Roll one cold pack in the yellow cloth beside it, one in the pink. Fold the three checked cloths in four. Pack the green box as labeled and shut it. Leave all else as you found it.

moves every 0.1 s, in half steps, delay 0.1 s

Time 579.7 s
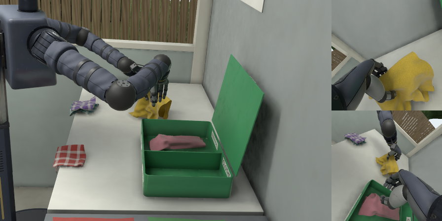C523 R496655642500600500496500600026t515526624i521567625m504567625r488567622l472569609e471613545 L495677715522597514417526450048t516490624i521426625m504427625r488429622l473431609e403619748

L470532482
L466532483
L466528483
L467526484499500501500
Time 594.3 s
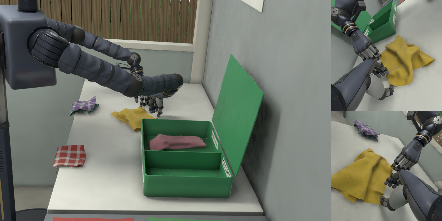C523 R500694702500600500441500581039t516522624i521575625m504577625r488578622l473580609e474631621 L479694733500600500445500584041t515479624i521425625m504423625r487422621l473420609e394619755

R497524506500494500500 L501524499503500500500
R500520503 L501520499
R500518500 L500520500
R500514500 L500514500
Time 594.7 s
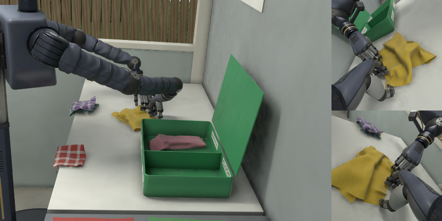C523 R500699703500600500439500579046t515517624i521577625m504577625r488578622l473580609e471631627 L479699732500600501445499584045t515483624i521423625m504422625r487422621l473420609e395622753

R500512500 L500510500
R500508500 L500506500
L499506499
R499504499
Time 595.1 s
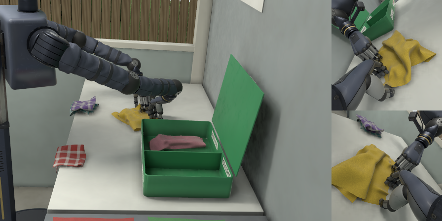C523 R500702703500600500439500579045t515517624i521577625m504577625r488578622l473580609e470631628 L479701733500600501445499584045t515483624i521423625m504422625r487422621l473420609e396624752

L500502500
R500504500
hold
Ri501501500m500500501 Li501500501m500500501
hold
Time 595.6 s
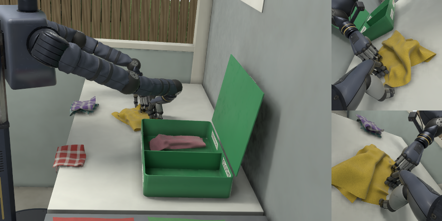C523 R500702703500600500439500579046t515516624i521577625m504577625r488578622l473580609e470631629 L479702732500600501445499583045t515483624i521423625m504423625r487422621l473420609e396624751

Rt500504500i500496500m500497500r500496500l500495500 Lt500496500i500503500m500504500r500504500l500504500
Rt500505500m500495500r500495500 Li500506500m500505500r500505500l500505500
R500504500i500495500r500495500l500495500 L501504499m500505500r500505500
Rt500504500i500495500m500495500r500495500l500495500 Lt500497500i500505500m500505500r500505500l500505500
Rt500504500i500495500m500495500r500495500l499495500 Lt500497500i500506500m500505500r500505500l500505500
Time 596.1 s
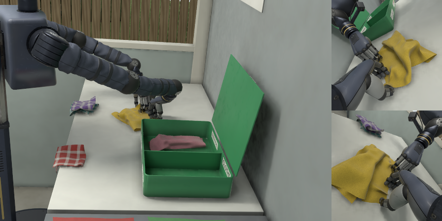C523 R500701703500600500439500579038t515520624i521573625m504573625r488573622l473575609e470631629 L479701732500600501445500584037t515479624i521427626m504427625r487427621l473425609e396624751

Rt500504500i500495500m500495500r500495500l500495500 Lt500497500i500506500m500505500r500505500l500505500
Rt500504500i500494500m500495500r500495500l500495500 Lt500497500i500506500m500505500r500505500l500505500
Rt500504500i500494500m500495500r500495500l500495500 Lt500496500i500507499m500505500r500505500l500505500
Rt500504500i500493499m500495500r500495500l500495500 Li500503499m500505500r500505500l500505500
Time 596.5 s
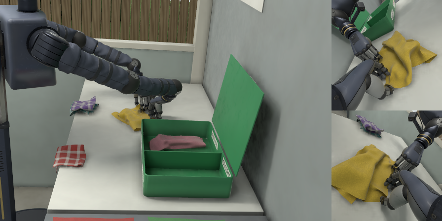C523 R500701704500600500439500579029t515524624i521571626m504566625r488567622l473568609e470631629 L479701732500600500445500583030t515476624i521430626m504433625r487433621l473431609e396624751

Rt500504500i500497499m500495500r500495500l500495500 Lt500496500m500505500r500505500l500505500
Rt500504500m500495500r500495500l500495500 Lt500496500m500505500r500505500l500505500
Rt500505500m500495500r500495500l500495500 Li500501500m500505500r500505500l500505500
Rt500505500i500499500m500495500r500495500l500495500 Lt500496500m500506500r500505500l500505500
